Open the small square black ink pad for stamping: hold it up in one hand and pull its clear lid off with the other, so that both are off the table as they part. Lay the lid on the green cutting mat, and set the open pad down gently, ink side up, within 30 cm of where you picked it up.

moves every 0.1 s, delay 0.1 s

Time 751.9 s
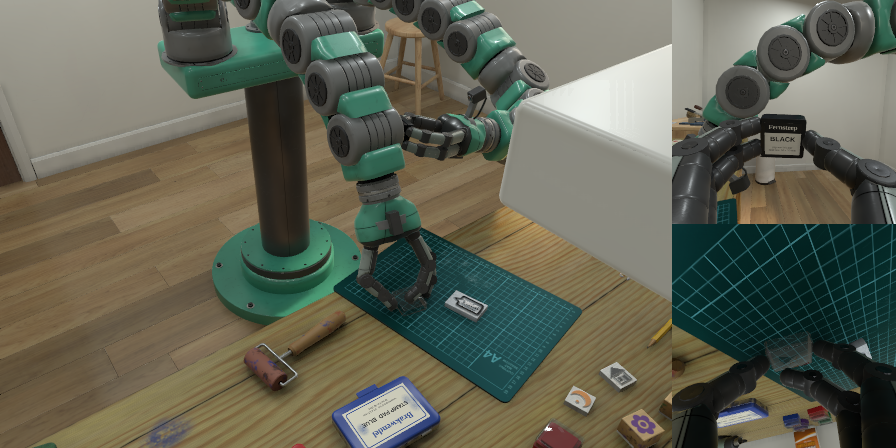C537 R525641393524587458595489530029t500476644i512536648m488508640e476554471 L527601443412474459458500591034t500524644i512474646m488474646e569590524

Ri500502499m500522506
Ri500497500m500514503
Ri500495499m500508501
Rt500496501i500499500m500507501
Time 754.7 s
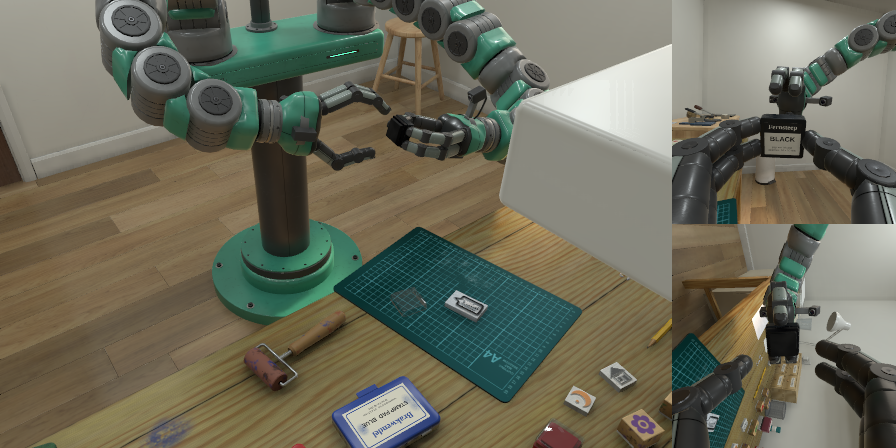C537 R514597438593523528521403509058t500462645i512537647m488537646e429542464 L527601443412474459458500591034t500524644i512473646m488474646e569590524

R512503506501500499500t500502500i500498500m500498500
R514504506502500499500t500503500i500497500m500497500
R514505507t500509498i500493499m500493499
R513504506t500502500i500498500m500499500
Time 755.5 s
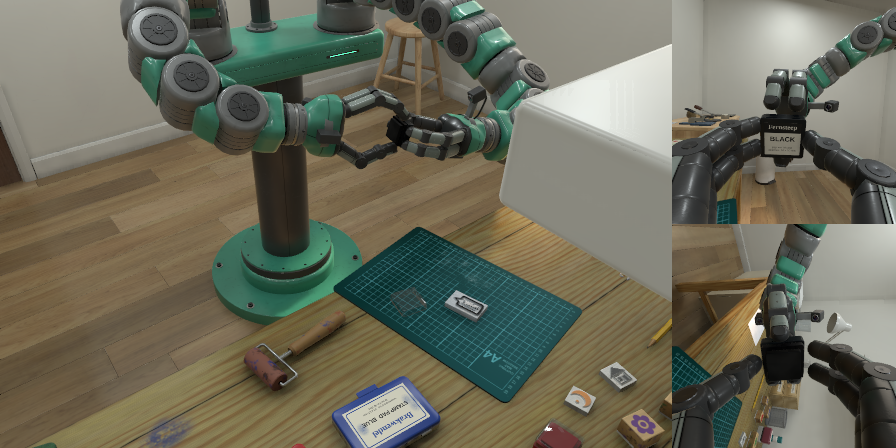C537 R523599441594521528520402508040t500471645i512529647m488529647e435543464 L527601443412474459458500591034t500524644i512473646m488474646e569590524

Rt500499500i500495500m500495500
R500500501i500494500m500495500
Ri500499500m500495500
Rt500501500i500498500m500499500
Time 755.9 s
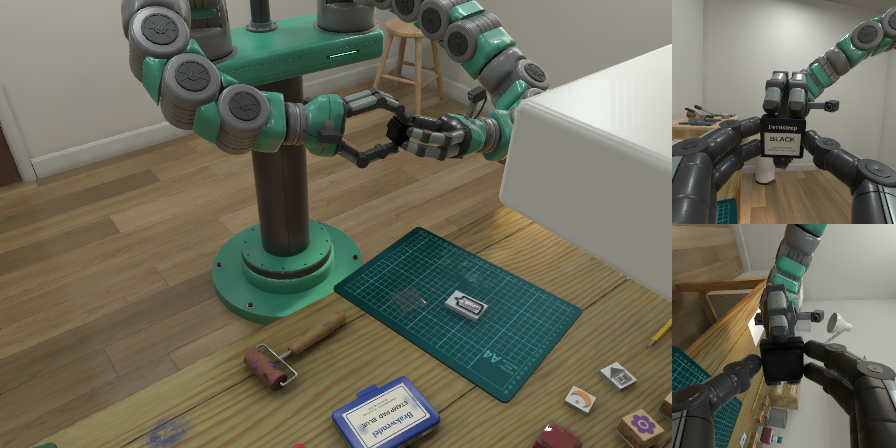C537 R523599441594521528520402508038t500470645i512526647m488524647e435543465 L527601444412475459458500591034t500524644i512473646m488474646e569590524

Rt500508498i500495498m500496498
Rt500514497i500490497m500492498
Rt500516495i500487496m500488496 Lt500477491i500518495m500519494
Lt500492498i500506499m500507499
Rt500515496i500486496m500488497 Lt500501500i500499500m500499500
Lt500501500i500499500m500499500
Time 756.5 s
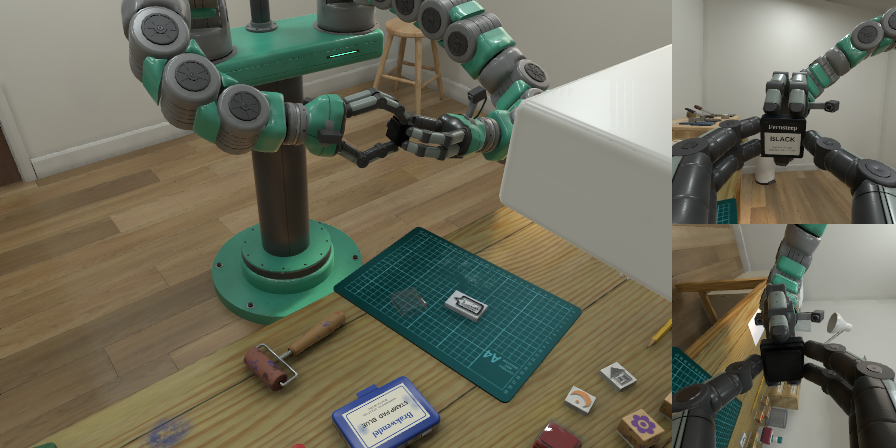C537 R523599441594521528520402507034t500473645i512525647m488524646e435543465 L527601444412474459458500591035t500525645i512473646m488473646e569590524

Lt500501500i500498500m500498500
hold
Lt500501500i500498500m500498500e503499499
R499500499 L503501501t500509500i500492500m500492500e507499500
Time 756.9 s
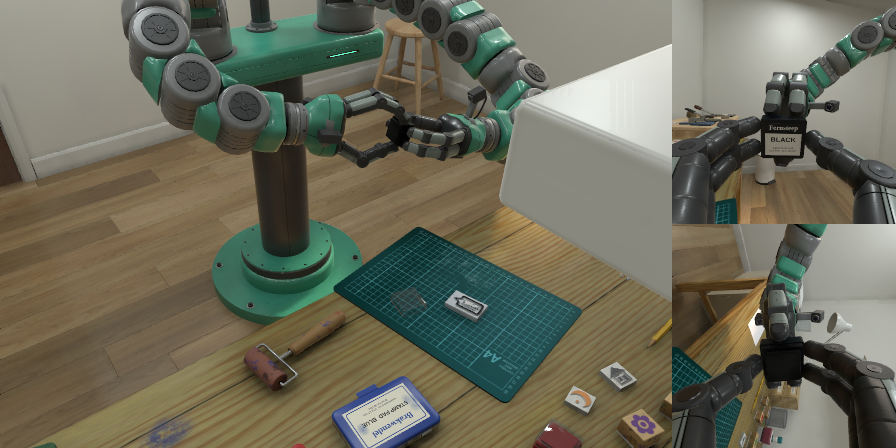C537 R523599441594521528520402507034t500473645i512525647m488523646e435543465 L527601444412474459458500591039t500527645i512471646m488471646e569590524

R498500498499500501500 L508502503t500514500i500492500m500491500e511498503
R498503495498500504500 L516502507500498500500t500511500i500493500e517494507
R499507491495499508500 L522502511500496500500t500505500e521489512
R502513486492498514500 L531501516500493500500e525482519
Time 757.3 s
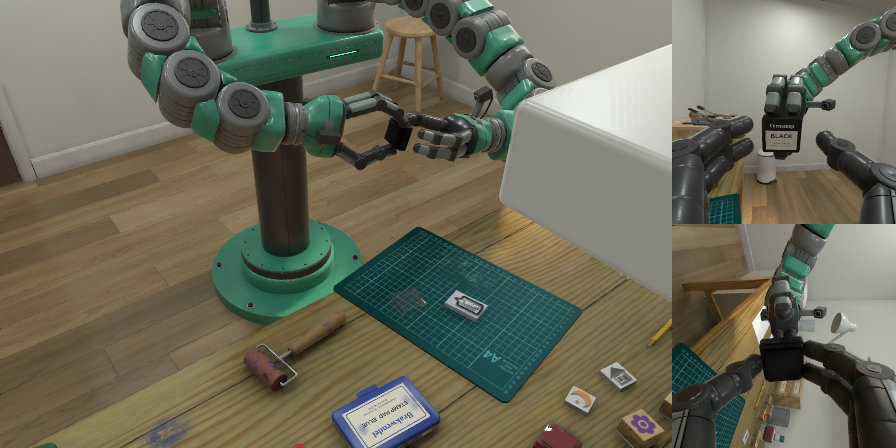C537 R522600440593525528524403510034t500473645i512525647m488523646e435543465 L531601445413474458456500590059t500539645i512463646m488463646e573589525

R505519483488498520500 L535499518500490500500e524478524
R508522482486498523500 L535498519500489500500
R509523480485498524500 L532495517500489499500
R509525480485497525500 L525498513500491499500
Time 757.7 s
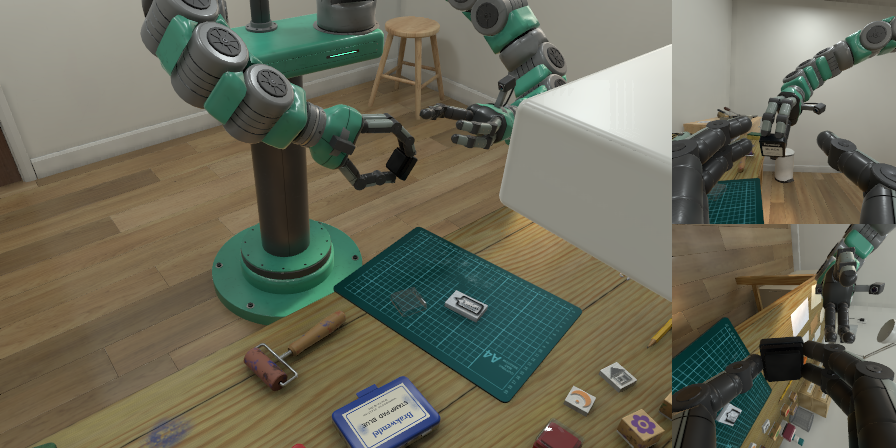C537 R524609432580555525549417526034t500473645i512524647m488523646e443539464 L546601452421474445443500582060t500539645i512462646m488463646e583581535

R510524480485498525500 L516498508500495500500
R511525480484498525500 L508499504500498500500
R511526481484498525500
R511526480484498525500 L500500500
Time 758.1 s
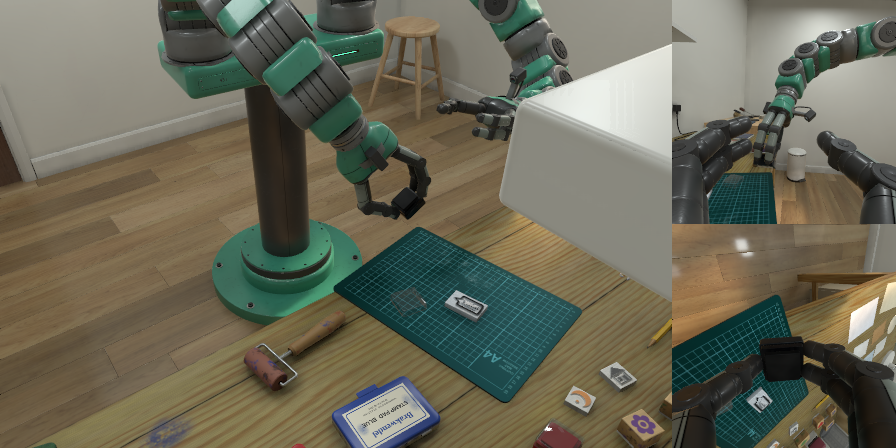C537 R527622423548587512575452545034t500473645i512524647m488523646e461544465 L552600455425474439437500578060t500539645i512462646m488463646e587577541

R511526480484498524500
R510526482486498522500
R509524485487498519500
R507522489490499514500
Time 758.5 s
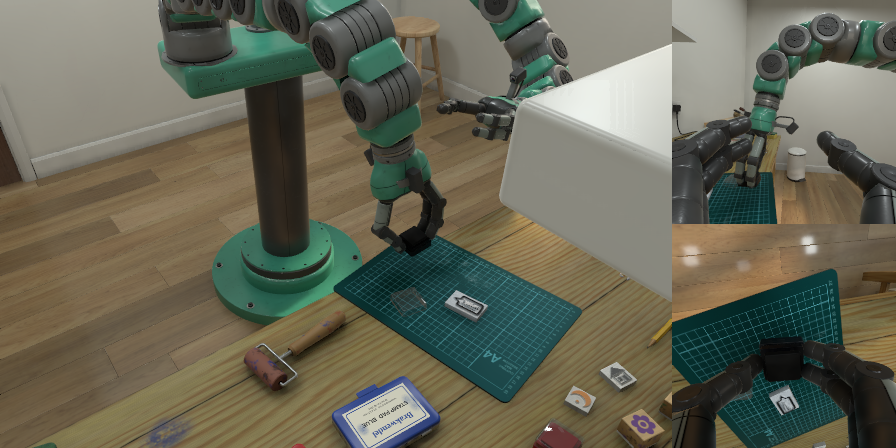C537 R530632415521598498583483553034t500473645i512524647m488523646e475555466 L552600455425474439437500578060t500539645i512462646m488463646e587577541

R504520494494500509500
R501516496497500504500
R501512499
R500508500
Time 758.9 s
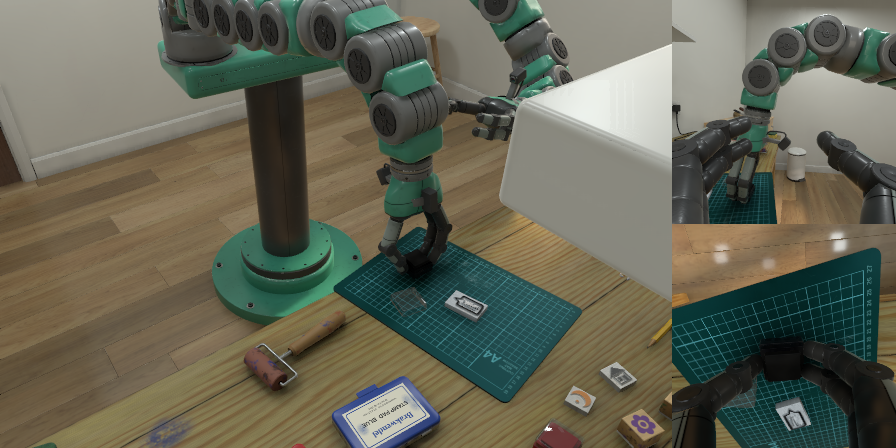C537 R531640412511599491584496555034t500473645i512524647m488523646e485567469 L552600455425474440437500578060t500539645i512462646m488463646e587577541

R500506500 L500500500
R500503500
R500502500
hold
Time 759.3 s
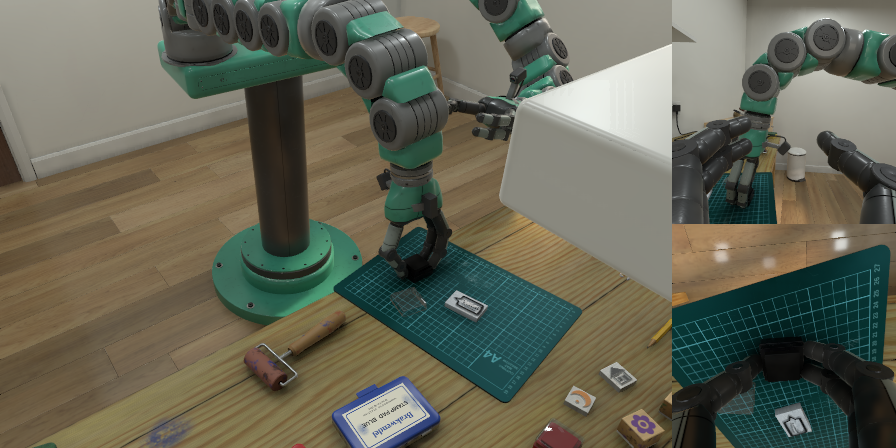C537 R531642412511599490583496555034t500473645i512524647m488523646e485567469 L552600455425474440437500578060t500539645i512462646m488463646e587577541

hold
Rt500509498i500493498m500494499
Rt500501500i500499500m500499500
Rt500499500i500501500m500501500
Rt500499500i500502500m500502500
Rt500498500i500502500m500502500
R500502500t500498500i500503500m500503500
